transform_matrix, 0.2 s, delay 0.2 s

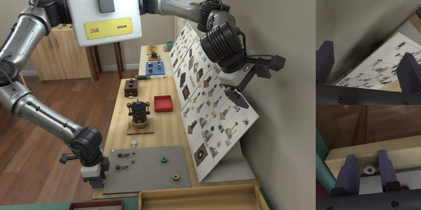R 545 -200 813, 0 0 -100, -94 34 0, 30. L 701 254 1131, 11 60 -79, 21 -79 -57, 94. Base. Camera 1088 -167 1415, -79 30 -53, 38 92 -5
right matrix: -0.343 -0.939 0.000 0.545 -0.939 0.343 0.004 -0.200 -0.004 0.001 -1.000 0.813; gripper: 0.030
left matrix: 0.970 0.214 0.112 0.701 0.104 -0.790 0.604 0.254 0.218 -0.574 -0.789 1.131; gripper: 0.094
base: 0.000 0.000 0.000

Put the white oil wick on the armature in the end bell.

right matrix: -0.343 -0.939 0.001 0.545 -0.939 0.343 0.004 -0.200 -0.004 0.000 -1.000 0.812; gripper: 0.000
left matrix: 0.970 0.214 0.112 0.702 0.104 -0.790 0.604 0.254 0.218 -0.574 -0.789 1.131
